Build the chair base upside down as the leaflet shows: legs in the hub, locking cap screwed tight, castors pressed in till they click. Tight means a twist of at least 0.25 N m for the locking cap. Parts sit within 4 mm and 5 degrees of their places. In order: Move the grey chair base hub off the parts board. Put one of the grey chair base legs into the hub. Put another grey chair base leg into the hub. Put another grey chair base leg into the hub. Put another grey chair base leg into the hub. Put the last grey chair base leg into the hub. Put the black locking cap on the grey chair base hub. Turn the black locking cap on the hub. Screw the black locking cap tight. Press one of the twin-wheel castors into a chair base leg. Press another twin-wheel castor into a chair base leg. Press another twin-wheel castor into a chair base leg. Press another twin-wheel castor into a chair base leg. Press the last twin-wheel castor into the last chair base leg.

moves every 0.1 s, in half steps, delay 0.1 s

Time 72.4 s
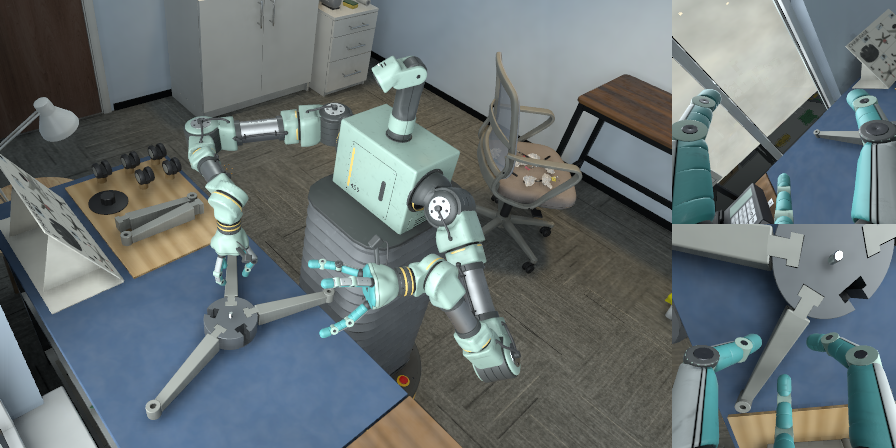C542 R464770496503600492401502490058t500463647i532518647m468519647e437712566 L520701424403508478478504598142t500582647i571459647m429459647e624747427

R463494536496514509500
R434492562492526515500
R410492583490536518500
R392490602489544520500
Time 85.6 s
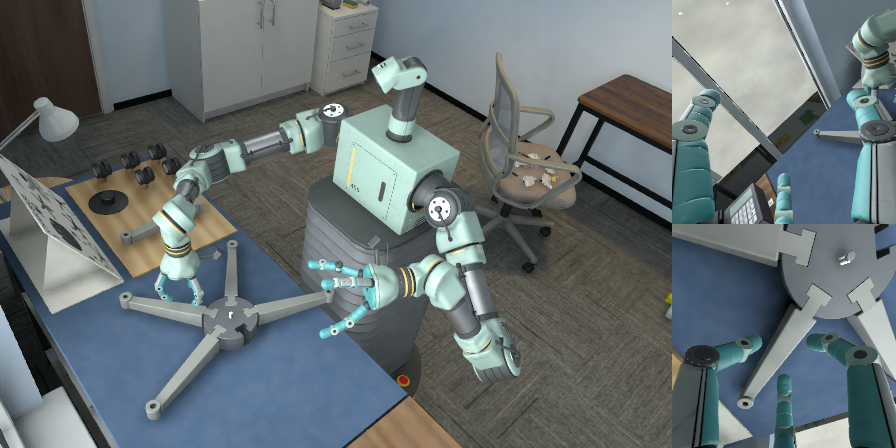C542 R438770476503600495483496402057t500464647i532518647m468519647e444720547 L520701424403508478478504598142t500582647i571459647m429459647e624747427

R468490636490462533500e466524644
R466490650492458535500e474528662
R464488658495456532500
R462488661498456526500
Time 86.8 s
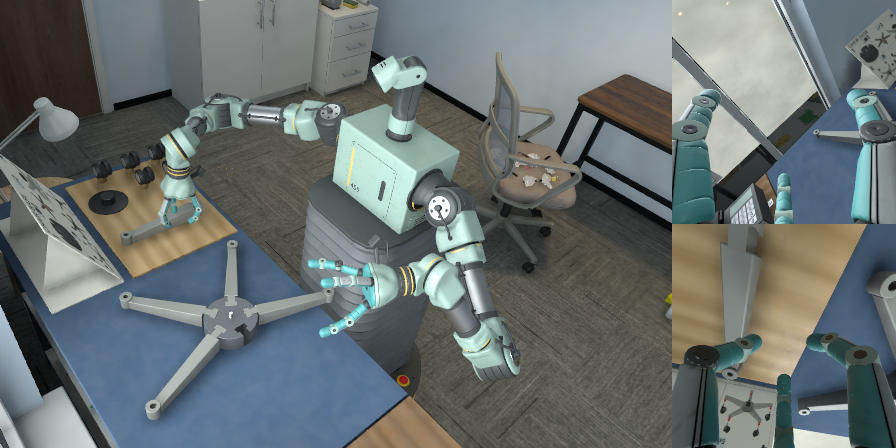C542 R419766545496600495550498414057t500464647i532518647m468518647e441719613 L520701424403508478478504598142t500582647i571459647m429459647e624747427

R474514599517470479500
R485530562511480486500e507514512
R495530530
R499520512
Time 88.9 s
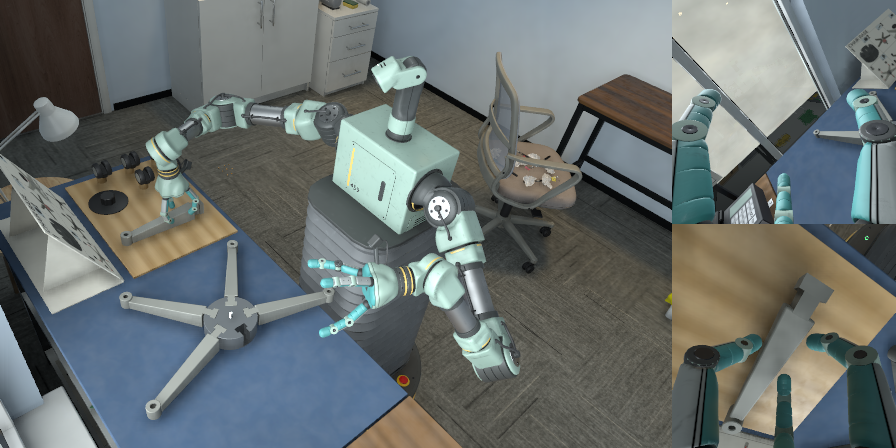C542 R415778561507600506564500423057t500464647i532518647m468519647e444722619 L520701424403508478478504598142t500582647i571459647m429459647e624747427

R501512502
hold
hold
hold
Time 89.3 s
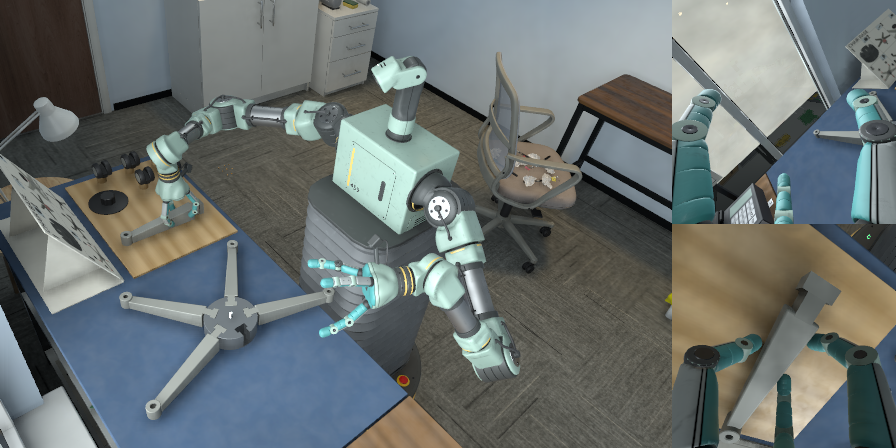C542 R415781561507600506564500423057t500464647i532518647m468518647e445723620 L520701424403508478478504598142t500582647i571459647m429459647e624747427

hold
Rt500510503
Rt500515500
Rt500518498
Rt500521494
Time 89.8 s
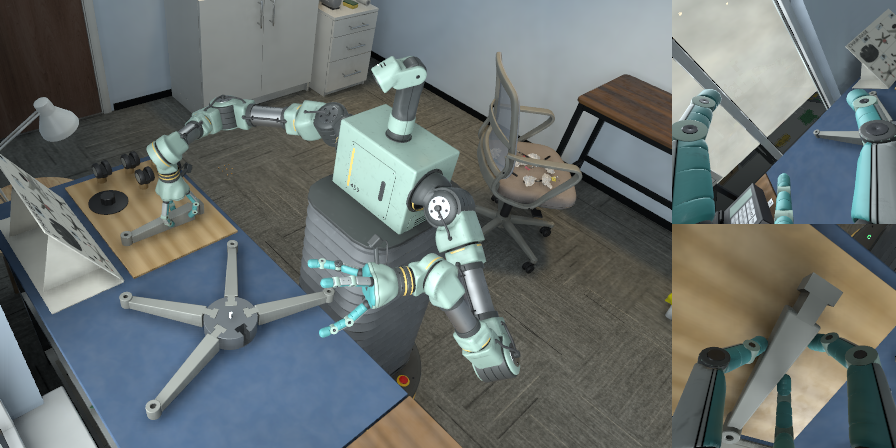C542 R415781561507600506564500423052t500472649i532519647m468519647e445723620 L520701424403508478478504598142t500582647i571459647m429459647e624747427

Rt500521493
Rt500521492
Rt500521491i499494499
Rt500521490
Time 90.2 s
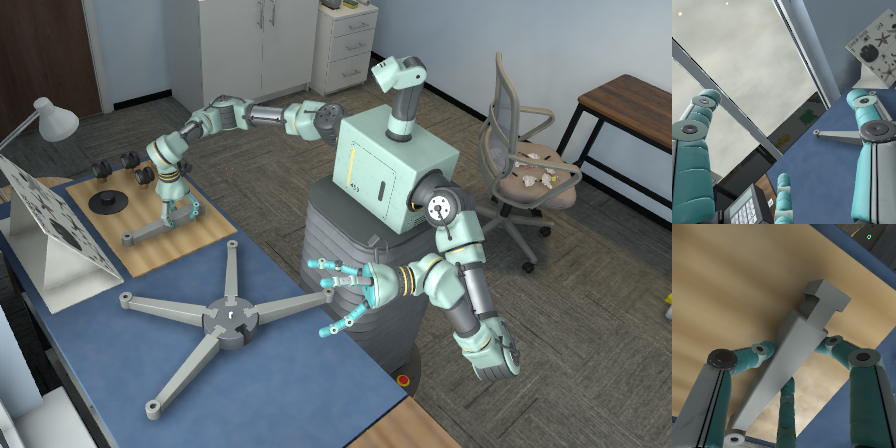C542 R415781561507600506564500423051t500481647i532525647m468524647e445723620 L520701424403508478478504598142t500582647i571459647m429459647e624747427

Rt500521490
Rm501492499
hold
hold
R502476499
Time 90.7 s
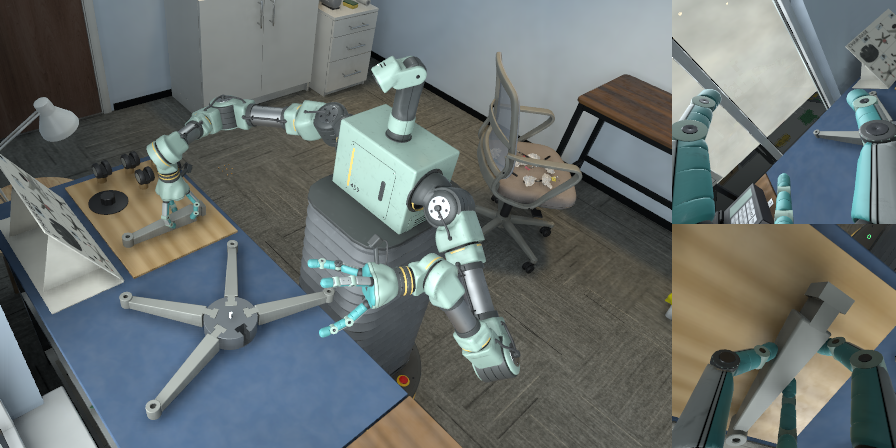C542 R415781561507600506564500423051t500484646i532528647m468527647e445723620 L520701424403508478478504598142t500582647i571459647m429459647e624747427

R502454499
R502422499
R504400499500498500500
R512400495500492500500
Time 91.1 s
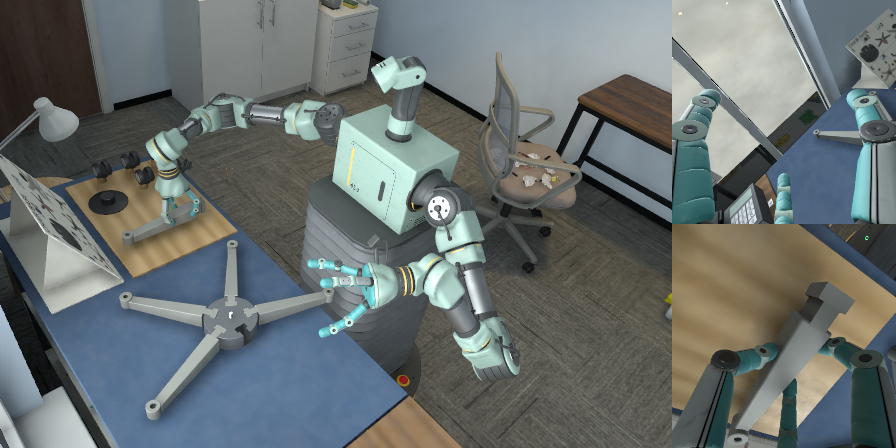C542 R415776561507600506564500423051t500484646i532528647m468527647e444721620 L520701424403508478478504598142t500582647i571459647m429459647e624747427

R517414490500486500500
R517444490
hold
R507486497500496500500
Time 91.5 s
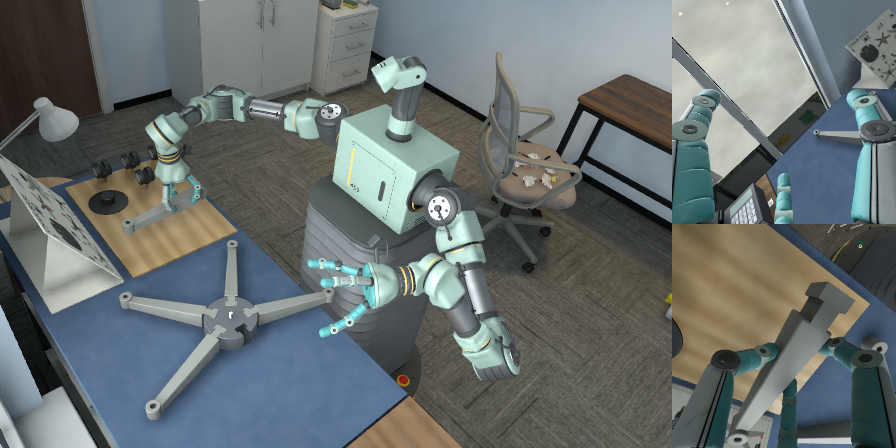C542 R417763560507600506568500427051t500484646i532528647m468528647e443714619 L520701424403508478478504598142t500582647i571459647m429459647e624747427

hold
hold
hold
B500500507
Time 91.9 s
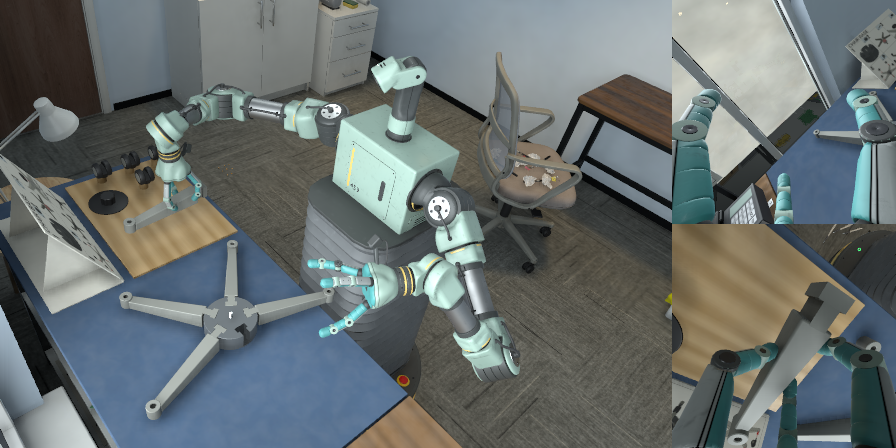C542 R418762559507600507569500428051t500484646i532528647m468528647e443714619 L520701424403508478478504598142t500582647i571459647m429459647e624747427

B500500521
R502494500500500502500 B500500537
B500500550
B500500560
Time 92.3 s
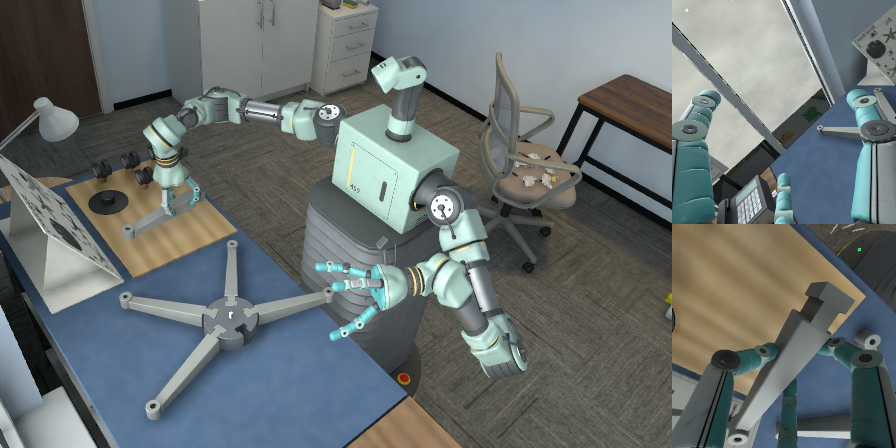C542 R417762551506600507573500432051t500484646i532528647m468528647e439714611 L527701422404508472473504596142t500582647i571459647m429459647e631747430

B500500568
B500500573
B500500574
B500500571
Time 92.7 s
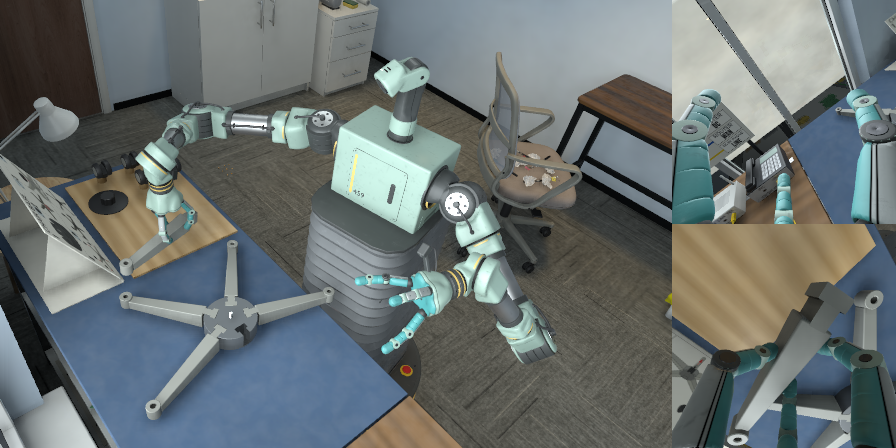C542 R420761521504600508585500447051t500484646i532528647m468528647e429714585 L552701416411508455455504589142t500582647i571459647m429459647e652747444

B501500565
B501500557
B500500545
B500500531
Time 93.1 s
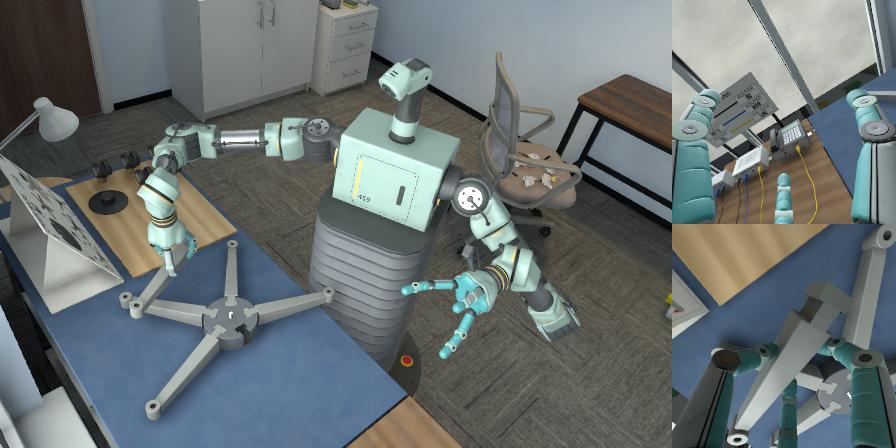C542 R428761493503600509594501465051t500484646i532528647m468528647e425714557 L578701415422508438438504579142t500582647i571459647m429459647e671747462

B500500515
B500500505
B500500501
B500500503
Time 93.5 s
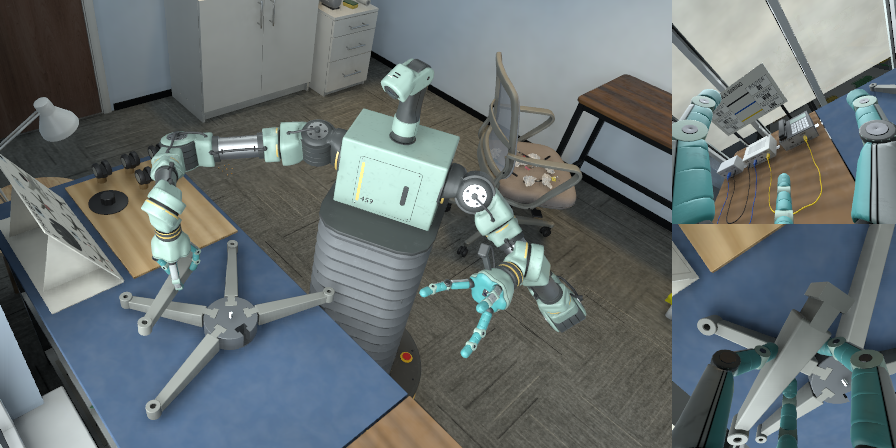C542 R432761485502600509596501470051t500484646i532528647m468528647e425713549 L586701416425508434434504575142t500582647i571459647m429459647e676747468

B500500505
B500500507
R504496501 B500500508
B500500510
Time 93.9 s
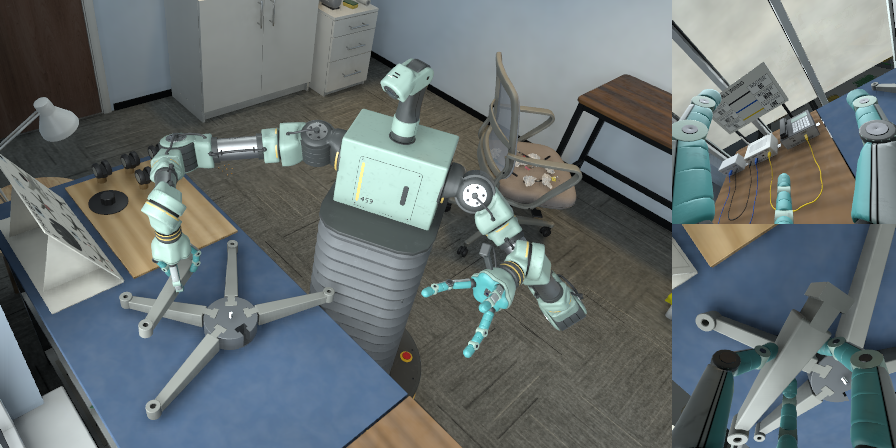C542 R432761483502600509596501472051t500484646i532528647m468528647e425714547 L588701416426508433433504574142t500582647i571459647m429459647e677747470

B500500512
B500500513
B500500514
B500500515
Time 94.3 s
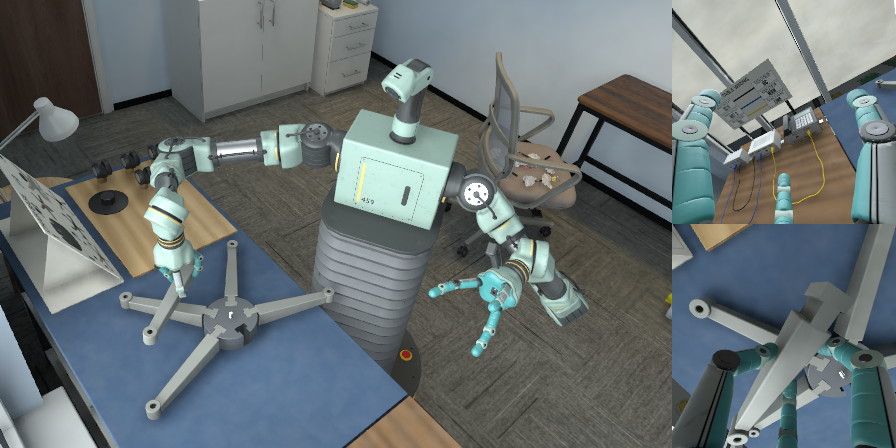C542 R435762478502600509597501475051t500484646i532528647m468528647e425714542 L592701417429508430430504572142t500582647i571459647m429459647e680747473

B500500516
B500500517
B500500517
B500500517
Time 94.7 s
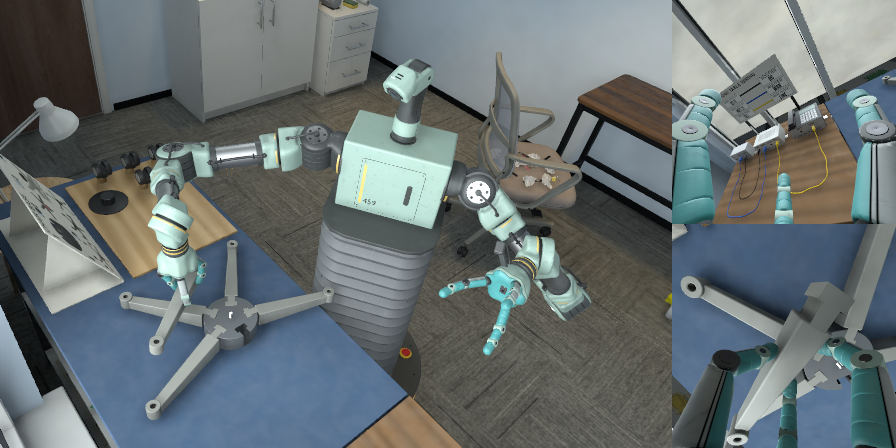C542 R438762472501600509598501480051t500484646i532528647m468528647e425714535 L599701418432508427427504568142t500582647i571459647m429459647e683747478

B500500518
B500500518
B500500518
B500500518
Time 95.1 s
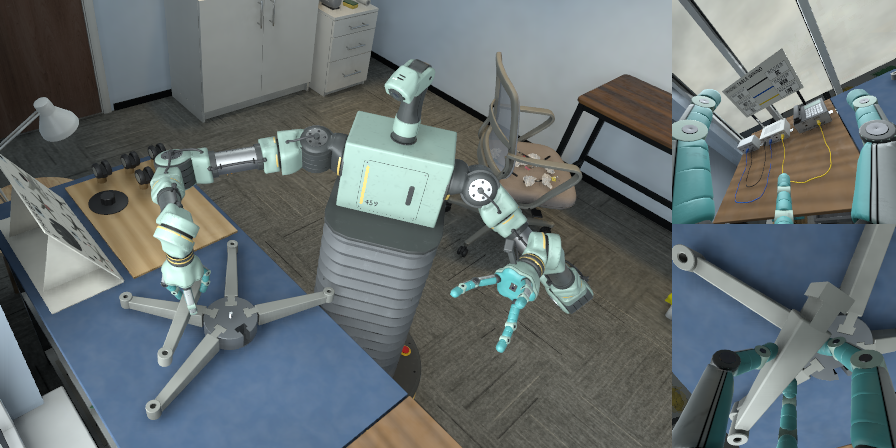C542 R443762465501600509599501485051t500484646i532528647m468528647e426714528 L605701420436508424424504564142t500582647i571459647m429459647e687747485

B500500517
B500500516
B500500516
B500500515
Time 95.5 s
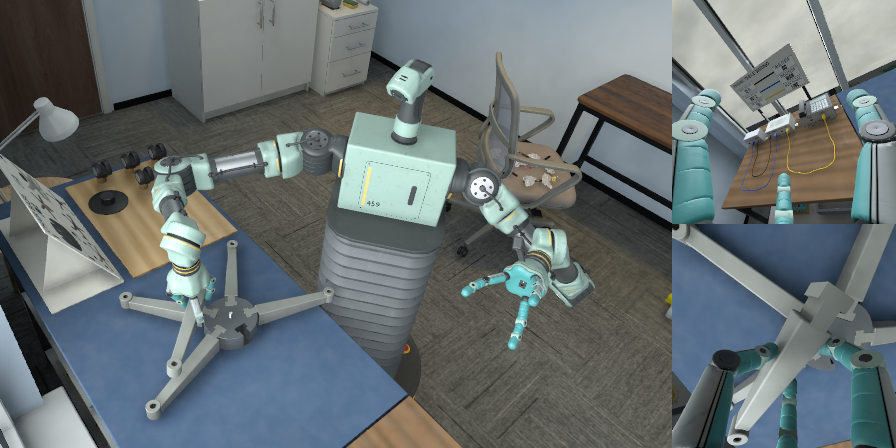C542 R447762459500600509599501490051t500484646i532528647m468528647e427714520 L612701422440508420420504560142t500582647i571459647m429459647e690747491

B500500514
B500500512
B500500511
B500500510
